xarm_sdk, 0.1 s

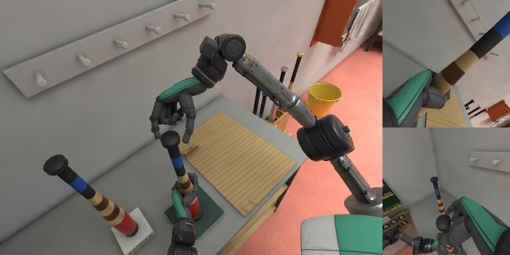R 541 58 494, -39 54 -74, 82 57 -1, 34, tips 14 13 125, 15 80 125, 7 43 75, -10 40 66, -21 39 59. L 544 15 220, 21 -97 -11, -98 -21 -1, 0, tips 18 -52 118, 22 -61 122, 5 -41 108, -12 -88 122, -39 -108 100. Base. Camera 265 175 839, 57 -35 -75, -63 -77 -11
right.set_servo_cartesian([540.9, 58.0, 493.7, -179.1, -42.0, 124.2])
right.set_gripper_position(299)
right.move_thumb(14.5, 12.7, 124.5)
right.move_index(14.9, 79.8, 125.2)
right.move_middle(6.6, 43.2, 74.5)
right.move_ring(-9.6, 39.9, 65.9)
right.move_little(-21.1, 38.9, 59.4)
left.set_servo_cartesian([544.4, 14.9, 220.4, -172.5, -83.6, -85.4])
left.set_gripper_position(0)
left.move_thumb(18.4, -52.3, 117.9)
left.move_index(21.9, -60.6, 122.4)
left.move_middle(5.0, -41.5, 108.1)
left.move_ring(-12.3, -87.6, 121.7)
left.move_little(-39.3, -107.6, 99.9)
base.move(0.0, 0.0, 0.0)

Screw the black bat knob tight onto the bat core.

right.set_servo_cartesian([542.0, 58.7, 493.2, -179.1, -42.0, 124.0])
right.set_gripper_position(281)
right.move_thumb(14.5, 14.7, 124.5)
right.move_index(14.9, 77.8, 125.2)
right.move_middle(6.6, 43.2, 74.6)
right.move_ring(-9.6, 39.7, 65.7)
right.move_little(-20.9, 38.9, 59.5)
left.set_servo_cartesian([545.0, 15.6, 218.6, -177.2, -84.1, -80.6])
left.move_thumb(19.3, -71.1, 107.7)
left.move_index(20.7, -48.1, 117.3)
left.move_middle(5.0, -37.4, 105.6)
left.move_ring(-12.4, -87.0, 121.6)
left.move_little(-39.5, -107.9, 100.4)
